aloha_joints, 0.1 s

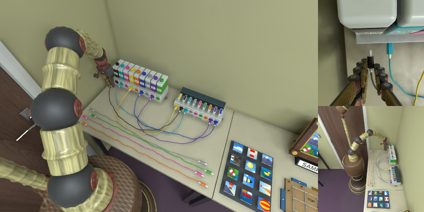R joints -34 41 24 68 -5 42 37, 638 396 885, 9 0 -100, 1 -100 0, 13. Torso joints 264. Base. Camera 60 -253 1708, 54 25 -80, 44 -90 2
[-0.597, 0.717, 0.422, 1.187, -0.079, 0.737, 0.648, 0.10, 0.264, 0.000, 0.000, 0.000]

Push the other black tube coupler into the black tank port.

[-0.596, 0.735, 0.421, 1.172, -0.090, 0.732, 0.662, 0.00, 0.264, 0.000, 0.000, 0.000]
